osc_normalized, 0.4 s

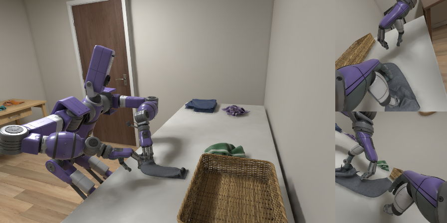R 460 -275 853, 38 14 -91, 85 33 41, 36, tips 15 21 125, 21 72 125, 4 73 125, -13 73 121. L 459 -117 824, -4 7 -100, -49 87 8, 52, tips 15 -13 124, 21 -80 126, 4 -80 125, -12 -80 122. Base. Camera 838 -1069 1393, -23 93 -30, 97 23 -5

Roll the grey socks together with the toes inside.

[0.000, 0.000, 0.000, 0.000, 0.000, 0.000, 0.23, 0.000, 0.000, 0.000, 0.000, 0.000, 0.000, 0.000, 0.000, 0.000, 0.000, 0.000, 0.000, -0.015, 0.024, 0.116, -0.259, -0.141, 0.001, -0.08, 0.000, 0.000, 0.000, 0.000, 0.000, 0.000, 0.000, 0.000, 0.000, 0.000, 0.000, 0.000, 0.000, 0.000, 0.000]
